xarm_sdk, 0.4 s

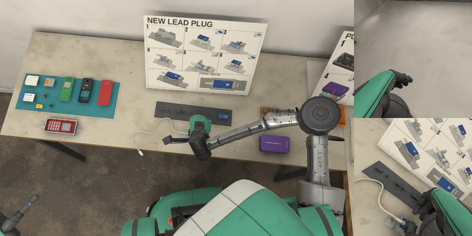R 419 2 37, 0 0 -100, 97 -24 0, 6, tips 18 32 107, 18 62 108, 6 43 74, -10 40 66, -21 39 59. L 263 548 248, 88 -48 6, -43 -83 -35, 96, tips 15 12 123, 21 -106 124, 4 -106 125, -13 -107 122, -28 -104 102. Camera 166 113 1012, 30 -5 -95, -14 -99 1
right.set_servo_cartesian([419.5, 2.2, 36.6, 180.0, 0.1, 75.9])
right.set_gripper_position(55)
right.move_thumb(18.0, 31.6, 106.6)
right.move_index(17.8, 62.3, 107.9)
right.move_middle(5.8, 43.3, 73.7)
right.move_ring(-9.8, 40.3, 65.6)
right.move_little(-21.5, 39.2, 59.4)
left.set_servo_cartesian([263.0, 547.7, 247.8, -80.1, -69.2, -127.8])
left.set_gripper_position(850)
left.move_thumb(15.0, 12.0, 123.1)
left.move_index(21.1, -105.6, 124.2)
left.move_middle(4.0, -106.2, 125.3)
left.move_ring(-12.6, -106.9, 121.5)
left.move_little(-28.1, -104.4, 102.2)

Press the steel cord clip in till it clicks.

right.set_servo_cartesian([425.6, 4.4, 27.3, 180.0, 0.1, 75.4])
right.set_gripper_position(54)
right.move_thumb(17.9, 31.2, 106.5)
right.move_index(17.7, 62.2, 107.9)
right.move_middle(5.7, 43.4, 74.0)
right.move_ring(-9.8, 40.3, 65.7)
right.move_little(-21.5, 39.5, 58.6)
left.set_servo_cartesian([263.2, 547.8, 247.7, -80.1, -69.2, -127.8])
